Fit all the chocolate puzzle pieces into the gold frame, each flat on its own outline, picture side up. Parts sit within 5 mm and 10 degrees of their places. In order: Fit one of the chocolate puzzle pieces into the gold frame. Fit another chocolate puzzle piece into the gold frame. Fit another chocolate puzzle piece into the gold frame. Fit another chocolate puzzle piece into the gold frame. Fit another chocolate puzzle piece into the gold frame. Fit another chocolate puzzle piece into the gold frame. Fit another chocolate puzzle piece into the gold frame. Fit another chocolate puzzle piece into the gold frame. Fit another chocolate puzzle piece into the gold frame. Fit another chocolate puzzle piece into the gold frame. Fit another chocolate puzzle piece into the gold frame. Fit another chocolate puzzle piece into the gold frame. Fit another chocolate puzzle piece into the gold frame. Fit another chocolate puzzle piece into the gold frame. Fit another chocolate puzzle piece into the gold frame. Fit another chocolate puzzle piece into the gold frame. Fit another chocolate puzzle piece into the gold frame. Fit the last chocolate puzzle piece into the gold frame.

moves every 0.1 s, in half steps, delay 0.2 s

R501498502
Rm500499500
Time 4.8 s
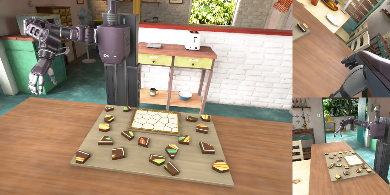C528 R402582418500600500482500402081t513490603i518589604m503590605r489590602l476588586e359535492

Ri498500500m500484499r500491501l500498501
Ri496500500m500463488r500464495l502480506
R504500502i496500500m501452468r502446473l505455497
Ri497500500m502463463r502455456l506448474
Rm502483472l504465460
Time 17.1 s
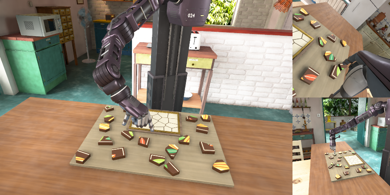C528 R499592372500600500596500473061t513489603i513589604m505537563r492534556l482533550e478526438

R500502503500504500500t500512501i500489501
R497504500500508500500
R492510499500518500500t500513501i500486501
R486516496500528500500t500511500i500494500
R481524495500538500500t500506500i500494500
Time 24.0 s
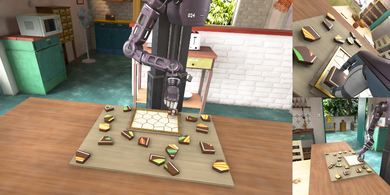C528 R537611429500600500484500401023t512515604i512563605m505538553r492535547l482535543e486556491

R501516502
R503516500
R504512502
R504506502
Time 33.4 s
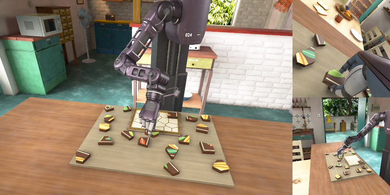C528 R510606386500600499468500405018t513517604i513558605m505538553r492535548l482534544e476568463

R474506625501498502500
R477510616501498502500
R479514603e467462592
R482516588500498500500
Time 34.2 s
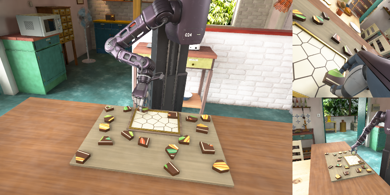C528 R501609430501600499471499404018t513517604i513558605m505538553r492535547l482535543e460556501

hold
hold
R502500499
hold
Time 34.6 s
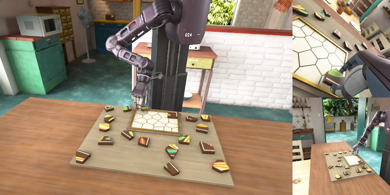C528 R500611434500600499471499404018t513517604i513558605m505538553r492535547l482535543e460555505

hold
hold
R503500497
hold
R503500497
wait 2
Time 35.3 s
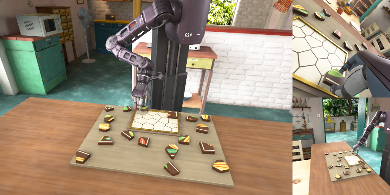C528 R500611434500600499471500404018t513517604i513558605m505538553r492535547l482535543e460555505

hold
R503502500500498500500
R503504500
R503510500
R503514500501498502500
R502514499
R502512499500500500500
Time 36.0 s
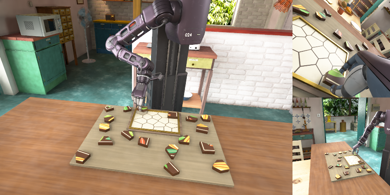C528 R500612434501600499471500404018t513517604i513558605m505538553r492535547l482535543e460555505

R500510500
R500508503
hold
R501502502t500509498i501492498r500501500
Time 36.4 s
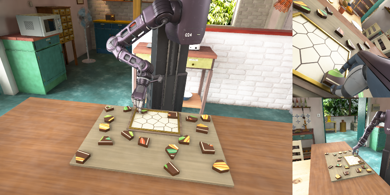C528 R500614434500600500472500404018t513517604i513558605m505538553r492535547l482535543e461556506

Rt500503500i500497500
Rt500499500i500501500r500499500
Rt500496500i500503500r500499500
Rt500495500i500504500
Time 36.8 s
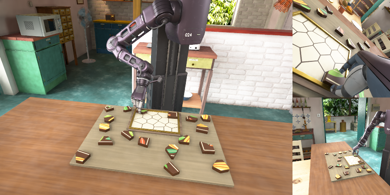C528 R500615434500600500472500404018t513517604i512559605m505538553r492536547l482535543e461556506

hold
Rt500499500i500503500m500499503r500500502l500500501
Rm500500505r500499503l500499503
Rm500500505l501498504
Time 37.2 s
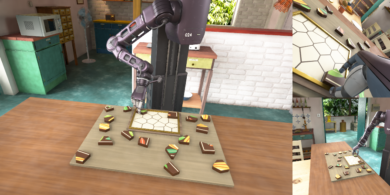C528 R499615434500600500472500404024t513513605i512563606m505538553r492535547l482535543e461556506

Rt500501500m500500505r500499505l500499504
Rm500500505
Rm500499504l500500502
Rr499500503l501499502
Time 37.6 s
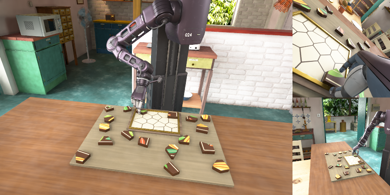C528 R499615434500600500472500404025t513513605i512564606m505537558r492534551l482533547e461556506

hold
Rl500500501
R504494499l500500501
R502486499
R502478499500498500500
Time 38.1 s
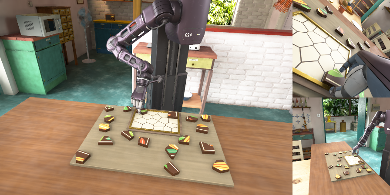C528 R499615434500600500472500404024t513514605i512564606m505536562r491533556l482533550e461556506

R491472502500494500500t500504500i500496500
R478468502500486500500t500508499i501491499m500500499r500501498l500500498e460442492
R459472503501474502500t500503500i500496500m500500501r500500499l500501500e444410492
R441480505501460502500t500499500i500501500l501500500e453402513
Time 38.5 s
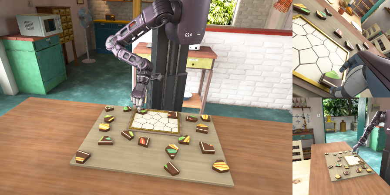C528 R499611434501600500473500404023t513514605i512564606m505536562r491533556l482533550e459554506

R428488508503450500500r500500501l500500501e488436557
R423496507500448500500t500498500e518482581
R418502508497448500500e530508574
R418508508497448500500e519506542
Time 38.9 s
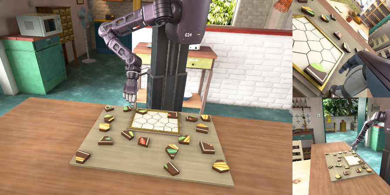C528 R488607436500600501498501400019t513517604i513561605m505536563r491534555l482533550e451538509

R419512505498448501500e505500509
R424516503500450500500e497504490
R432518502500452500500e502520483
R447516502500460500500e507532484
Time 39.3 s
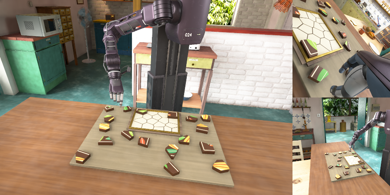C528 R471608437500600500532500405020t513516604i513562605m505536563r491534556l482533550e455538519

R466510503498472501500e510530487
R486506502498484501500e506520492
hold
R502500499
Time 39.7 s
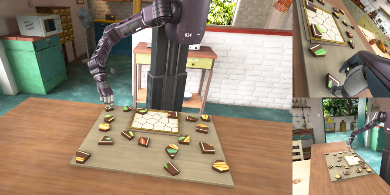C528 R460611438500600500555500417020t513516604i513562605m505536563r491534556l482533550e456543516

hold
hold
R503508500
R504514499500498500500e510522497
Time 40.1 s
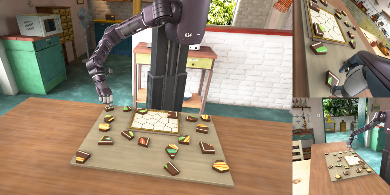C528 R459612438500600500558500418020t513516604i513562605m505536563r491534556l482533550e456544516

R503520497e515530496
R503520497t500506500i500495500e516530494
R503516500t500510500e513524497
R503508500t500505500i500494500e512520498
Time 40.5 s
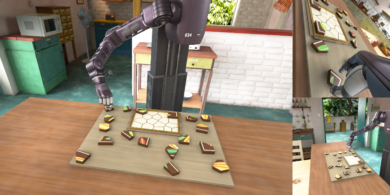C528 R459615438500600500559499419020t513516604i513562605m505536563r491534556l482533550e458547515

Rt500504500i500494500e507512499
Rt500502499i500495499m500500499
R502502499t501507498i501492498m500500498r500500498l501500498
Rt501512496i502488496m500500497
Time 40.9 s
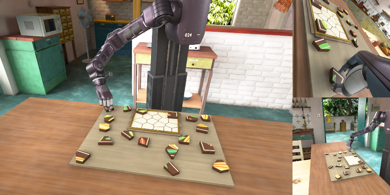C528 R459616438500600500559499419013t512522605i512557606m505536563r491534556l482533550e460551515

Rt501512497r500500497
Rt501513497m500500497l501500498
Rm500500497r500500498
R504498499r500500498l501500498
R504492499t501512497m500500497r500500498l500500498e504506502
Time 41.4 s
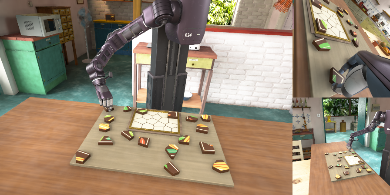C528 R459617438500600500559500419011t513522604i513556605m505536559r491534553l483533548e460551515

R504484499e508510504
R503474497i502488497m500500497r500500498l500500498e507506505
R507468496500498500500e505504503
R518464493500494500500e506508501
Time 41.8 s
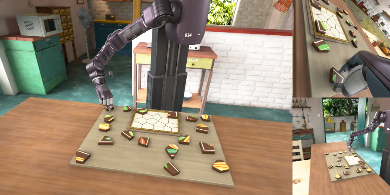C528 R459615438500600500559500419011t513523604i513556605m506536556r492534551l482533545e461552516

R533466486500490500500i501488497m500501498r500501498l500501499e505510493
R547472479500486500500e498508486
R564482470500482500500
R581492463500476500500
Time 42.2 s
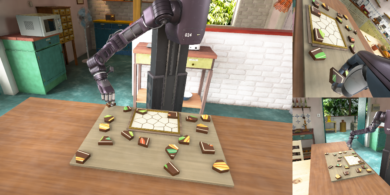C528 R463608436500600500562499422011t513523604i513556605m506537553r492534549l482533544e462553516

R596496456500472500500
R610498450500468500500
R617498447500466500500
R623498445500462500500e489508402
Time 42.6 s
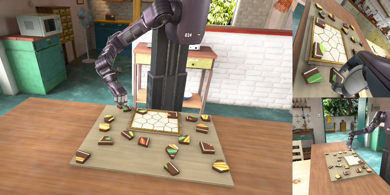C528 R479606429500600500574500433012t513523604i512556605m506537553r492534548l482534544e461555510

R627498444500462500500
R627500444500462500500
R623500445499464498500
R617502447499464498500
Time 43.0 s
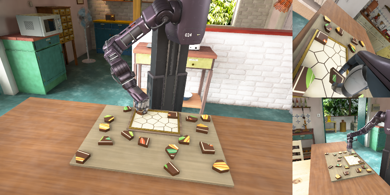C528 R503606418500600500589500454012t513523604i512556605m506537553r492534548l482534544e459557491

R607506453500468497500
R593510459502472499500
R581512466499476498500e552518431
R564514473499482498500e539508447
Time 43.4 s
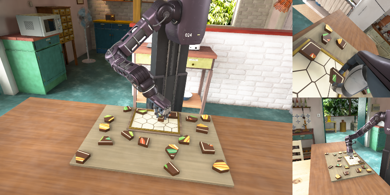C528 R525607408500600500597500476012t513523604i512556605m506537553r492534548l482534544e466562470

R544512481499488498500
R528510490500492500500
R516506494
hold
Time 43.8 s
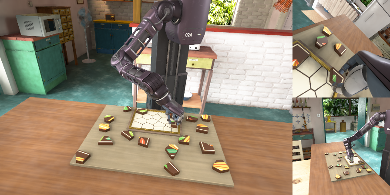C528 R536610403500600500599500487012t513523604i512556605m506537553r492534548l482534544e475564459

R503498500499500498500
hold
hold
hold
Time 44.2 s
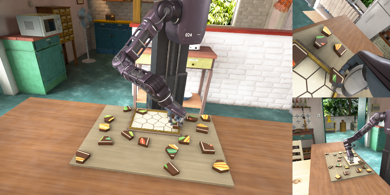C528 R537611402501600500599499488012t513523604i512556605m506537553r492534548l482534544e477565457

hold
hold
R500500503
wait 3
R501502502
R500506500500498500500
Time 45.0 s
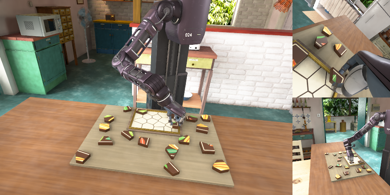C528 R537611403501600500599499488012t513523604i512556605m506537553r492534548l482534544e477565458

R500510500
R503512500
R503514500
R503514500
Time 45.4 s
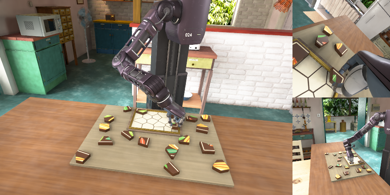C528 R537612403501600500599499489012t513523604i512556605m506537553r492534548l482534544e477565458

R503510500
R504506499
R504502499
Rt500509498i502491498r500501499l500501499
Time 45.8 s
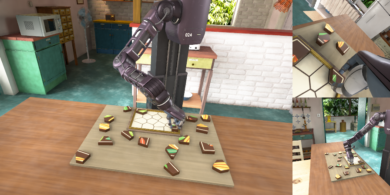C528 R537615402501600500599499489012t513523604i512556605m506537553r492534548l482534544e478566458

R501500502t500503499i501497499r500501500l500501500
R501500502t500499500i500501500r500499500l500500501
Rt500497500i499503500r500499500l500499501
Rt500497500i499503500l500499500
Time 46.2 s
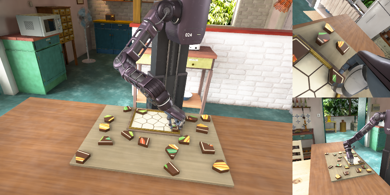C528 R537615402501600500599499489013t513522604i513557605m506537553r492535548l482535543e478567458

Rt500497500
Rm500499502r500500501l500500501
Rm500500505r500500503l501499502
Rm500500505r500499503l501499504
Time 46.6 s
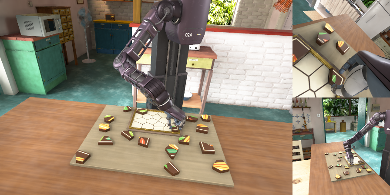C528 R537615402501600500599499489017t512519604i512560605m506537553r492534548l481534544e478567458

Rm500500505r500500505
Rm500500505
Rl500500501
Rm500500503r500500502l500500501
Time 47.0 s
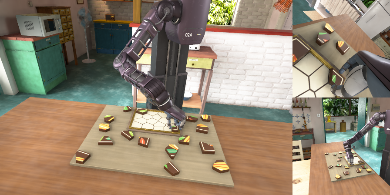C528 R537615402501600500599499489018t512518604i512561605m506537558r492533552l482533547e478567458

Rl500500501
R501498502r500500502l500500501
R501494502l500500501
R501486502l500500501
R500478500
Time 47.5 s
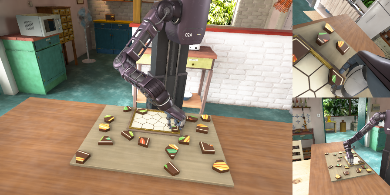C528 R537615402501600500599499489018t512518604i512561605m506537562r492534555l482533549e478567458

R492472494t500491500i500509500
R476468484
R453470472501502502500e468460480
R431480458e466456478
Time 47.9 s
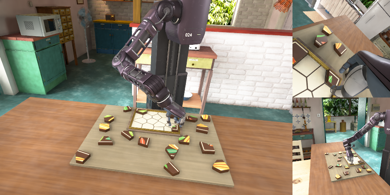C528 R536610401501600500599499489023t512515604i512565606m506537562r492534556l482533550e477565457

R412494448500504500500
R406508443500504500500
R406516443500506500500e494474474
R418518448e501476470
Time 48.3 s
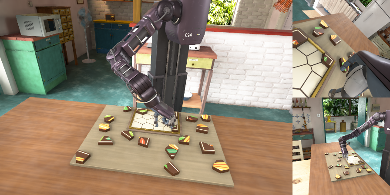C528 R521608393501600500599499487031t512509604i512569605m506537562r492534556l482533550e472558453

R433516460498504501500e505482472
R458512475e507490481
R479506487e505492488
R492502494
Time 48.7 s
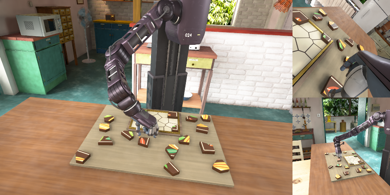C528 R506611383501600500599499485031t512509604i512569605m506537562r492534556l482533550e472554448

hold
hold
hold
R503506503
R503514503
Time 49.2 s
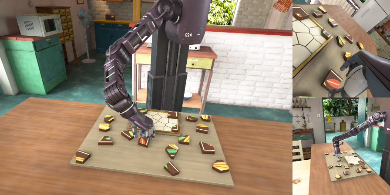C528 R504612382501600500599499484031t512509604i512569605m506537562r492534556l482533550e473553446

R503520503
R501518502t500506500i500494500
R501514502i500490500
R501508502t500506500i500495500
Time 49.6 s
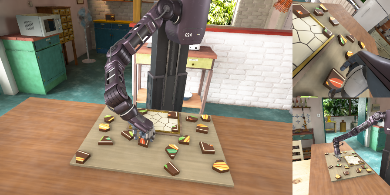C528 R504615382501600500599499484031t512509604i512569605m506537562r492534556l482533550e474554446

Rt500501500
Rt500504500i501495499r500500499
Rt501508499i502490498m500500498r500500498l501501499
Rt501512498i502487497m500500497r500500497l501500498
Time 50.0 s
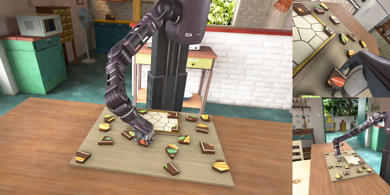C528 R504616382501600500599499484025t512513604i512565606m506537562r492534556l482533550e475555446

Ri501488498
Rt501513498m500500497r500500498l500500498
Rm500500497r500500498l500500498
R501496502r500500498
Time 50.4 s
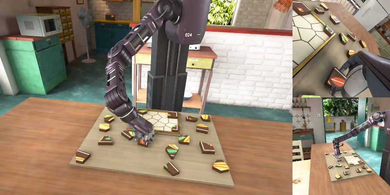C528 R504616382501600500599499484023t513514604i512563605m506537559r492534553l483533548e475555446

R501492502i502488498m500500497r500500498l500500498
R503484500
R503474503m500500498r500500498l500501498
R509466511m500500498r500500498
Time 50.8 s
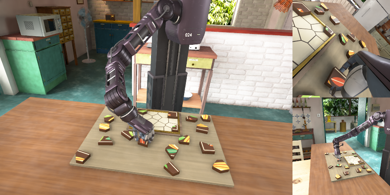C528 R504615382501600500599499484023t513514604i512563605m506537556r492534551l482533546e474555446

R519464523
R536466540500498500500
R553472557500496500500m500501499r499501499l500501499
R569482573500496500500
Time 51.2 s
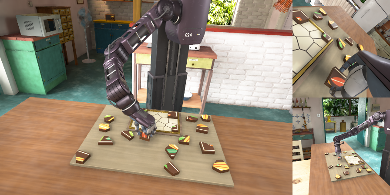C528 R506609385500600500599500484023t513514604i513563605m506537554r492534549l482534544e471553448

R579494585500496500500
R585506593502494499500
R584510592502494499500r500501499
R579514585502494499500
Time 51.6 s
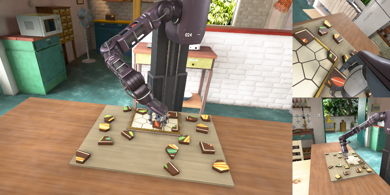C528 R520607399500600500599500487024t513514604i513563605m506538553r491534548l482535543e465551455

R566514573
R550512554
R535508536500498500500
R518506519
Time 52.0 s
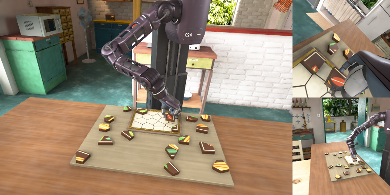C528 R534609415500600500600500490024t513514604i513563605m506538553r491535547l482535543e464555460

hold
R503500503
hold
hold
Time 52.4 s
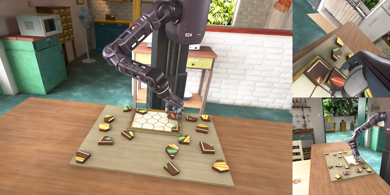C528 R537610418500600500600500491024t513514604i513563605m506538553r491535547l482535543e465557462

R502504499
R502508499
R502512499
R503514500
R503514500
